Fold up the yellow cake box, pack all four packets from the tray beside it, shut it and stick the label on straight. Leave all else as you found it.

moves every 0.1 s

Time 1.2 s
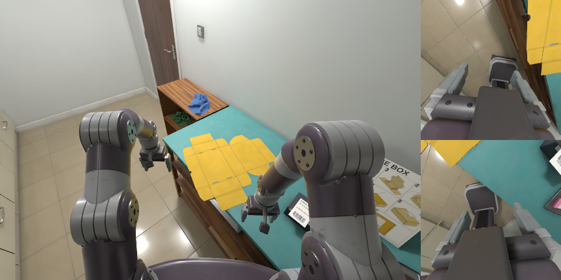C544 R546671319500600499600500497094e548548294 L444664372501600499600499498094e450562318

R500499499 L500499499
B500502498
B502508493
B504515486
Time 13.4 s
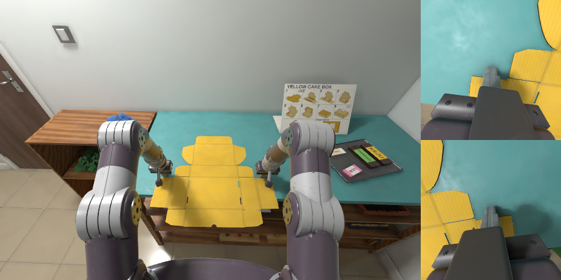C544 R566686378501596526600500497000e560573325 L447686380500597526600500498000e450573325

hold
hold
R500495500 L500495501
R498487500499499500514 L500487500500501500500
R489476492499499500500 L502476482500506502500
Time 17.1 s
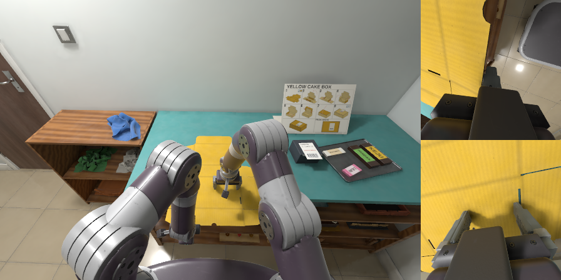C544 R521685362500599517600500499093e531568320 L482695319500595531499531405000e484570305

L500477507
L501476511
L501475515
L501473519
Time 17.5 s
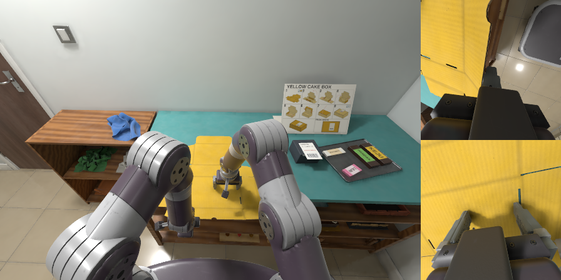C544 R521685362500599517600500498093e531568320 L482684322501595530499530405000e479560300

L501472525500501501500
L501473529
L501479532
L501487533
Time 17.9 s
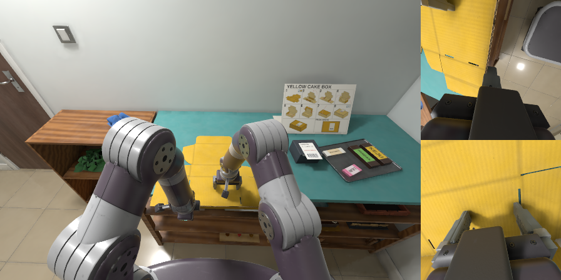C544 R521685362500599517600500498093e531568320 L482674332501596529498529404000e475552299

L501496534
R500511498 L501503533
L501510531502500500500
L501513528504499500500
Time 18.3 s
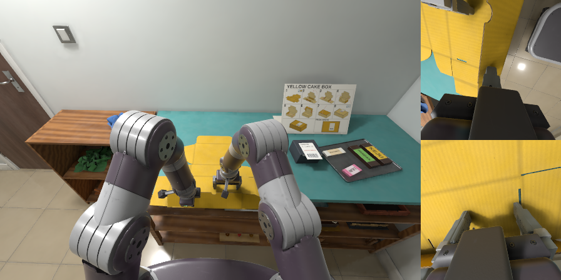C544 R521685362500599517600500498094e531568320 L482676344501596529498529404000e474554307

L501515522
L501515517504500500500
L501517514
L501517512
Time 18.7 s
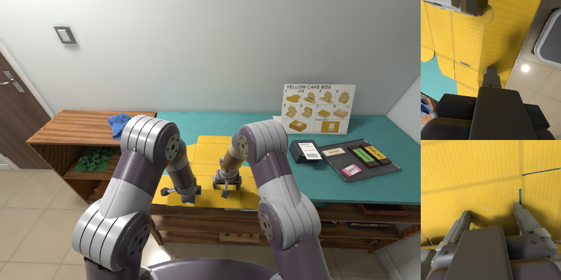C544 R521686364500598518600500499094e531569322 L483679350501594534498534406000e475559312

L501517511
L501513507
L500497496498500501500
L500482482497500501500
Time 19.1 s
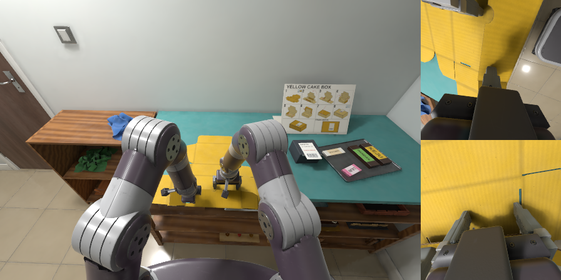C544 R521685363500598517600500499094e531568321 L483679349501594534498534406000e475558310

L500479465497500500500
L496486455497500500525
L481502456496500500500
Re499507506 L467515463495500500535e479507488
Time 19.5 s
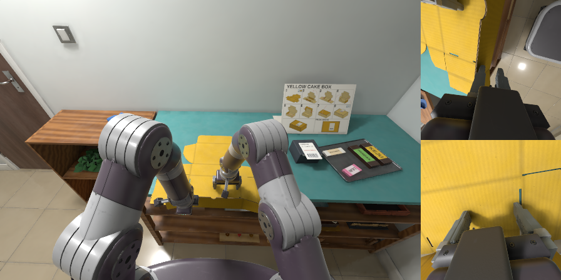C544 R521685362500599517600500499094e531568320 L479674333500595530498530405025e472551300

L460521465494499500500
L463519470495499500500
L474510488
L487501509500500500508
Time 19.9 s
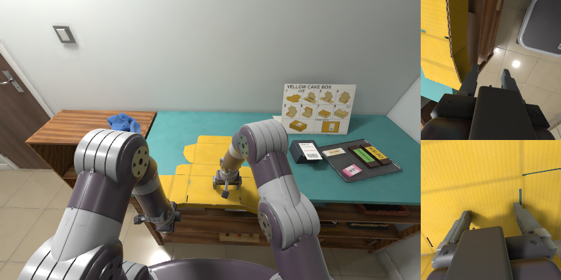C544 R521686362500599517600500499094e531568320 L465681322501597525499525403050e463556298

L494498522502500501500
L499497526504500501508
L506497527504500500500
L514497524503500500500
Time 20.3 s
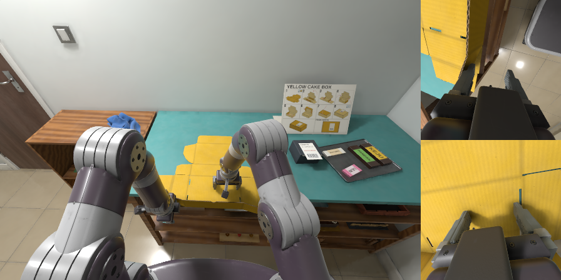C544 R521686362500599517600500499094e531568320 L464680332501596528498528404066e462557300

L522497520
L528497516502500500500
L528498510501500500500
L527497506
